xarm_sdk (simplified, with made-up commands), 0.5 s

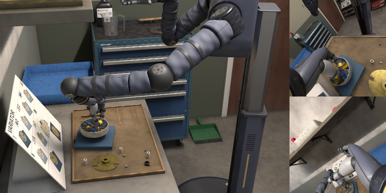R 426 53 1418, 21 97 -11, 96 -19 19, 96, tips 15 -12 123, 21 106 124, 4 106 125, -13 107 122, -28 104 102. L 539 354 1011, -5 -3 -100, 40 92 -5, 2, tips 15 -35 123, 16 -60 125, 7 -45 63, -10 -43 56, -22 -42 51. Camera 218 1548 1769, 10 -88 -47, -99 -11 0
right.set_servo_cartesian([426.2, 53.1, 1418.4, 119.9, -77.5, 138.5])
right.set_gripper_position(850)
right.move_thumb(14.9, -12.0, 123.1)
right.move_index(21.1, 105.6, 124.2)
right.move_middle(3.9, 106.3, 125.3)
right.move_ring(-12.5, 106.7, 121.6)
right.move_little(-28.1, 104.3, 102.2)
left.set_servo_cartesian([538.8, 353.7, 1010.8, -177.2, -2.1, 156.6])
left.set_gripper_position(16)
left.move_thumb(15.2, -35.3, 123.3)
left.move_index(15.7, -59.6, 124.7)
left.move_middle(6.9, -44.6, 62.6)
left.move_ring(-9.8, -42.7, 56.0)
left.move_little(-21.9, -41.8, 50.7)

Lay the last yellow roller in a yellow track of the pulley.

right.set_servo_cartesian([426.1, 52.8, 1418.5, 119.8, -77.5, 138.6])
left.set_servo_cartesian([539.0, 354.5, 1001.7, -177.2, -2.1, 157.1])
left.set_gripper_position(0)
left.move_thumb(16.0, -43.3, 120.6)
left.move_index(16.7, -50.8, 121.8)
left.move_middle(6.8, -44.7, 62.6)
left.move_ring(-9.9, -42.1, 56.4)
left.move_little(-21.5, -41.9, 50.6)
